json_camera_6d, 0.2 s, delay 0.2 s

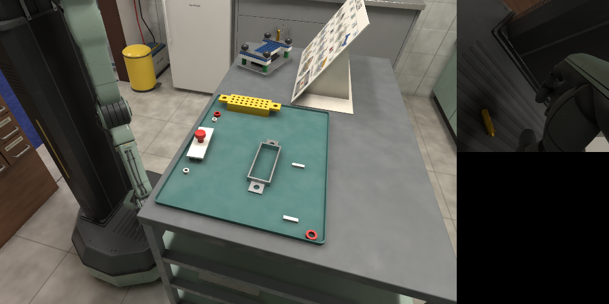R -383 252 1240, 12 38 92, -91 -32 25, 28, tips 22 24 129, 22 90 130, 8 52 90, -13 48 80. Camera 1370, 1 -74 -68
{"arm": {"position": [-0.383, 0.252, 1.240], "rotation": [-0.389, 0.868, -0.308, -0.913, -0.319, 0.253], "gripper": 0.028, "thumb": [0.022, 0.024, 0.129], "index": [0.022, 0.090, 0.130], "middle": [0.008, 0.052, 0.090], "ring": [-0.013, 0.048, 0.080]}}

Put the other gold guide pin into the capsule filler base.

{"arm": {"position": [-0.386, 0.263, 1.250], "rotation": [-0.145, 0.889, -0.435, -0.989, -0.132, 0.062], "gripper": 0.028, "thumb": [0.022, 0.024, 0.129], "index": [0.022, 0.090, 0.130], "middle": [0.008, 0.052, 0.089], "ring": [-0.013, 0.048, 0.080]}}
